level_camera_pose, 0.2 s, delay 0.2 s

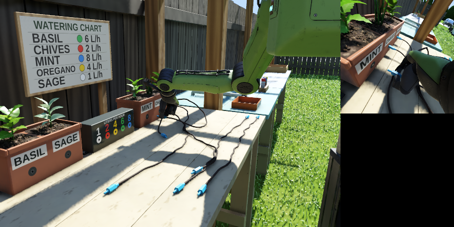R -28 330 1116, -23 97 9, 41 2 91, 1, tips 18 37 106, 18 59 108, 6 46 62, -10 44 55. Base. Camera 370, 0 26 96, 100 0 0
R493582529477597509541502591001t500500500i500500500m500500500r500500500 B500500500

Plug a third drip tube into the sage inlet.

R488584531477597505542506590000t500512493i502488493
